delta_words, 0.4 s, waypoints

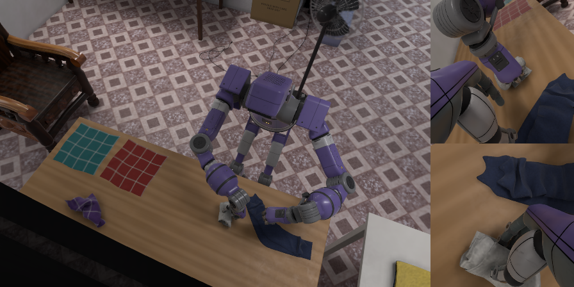R 78 1334 427, -60 80 4, 79 61 -5, 17, tips 15 28 125, 24 61 125, 6 60 125, -10 41 64. L 258 1222 361, 0 100 -1, 98 0 -18, 24, tips 15 -19 124, 15 -74 125, 7 -43 74, -10 -40 66. Base. Camera 2184, 1 86 52, 100 -1 0

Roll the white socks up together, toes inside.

R right 19 down 8 near 2 tipleft 12 close 17t501509498i499497499m500497499r500500497 L right 0 close 1t500500500i500500500m500500500r500500500 B500500500
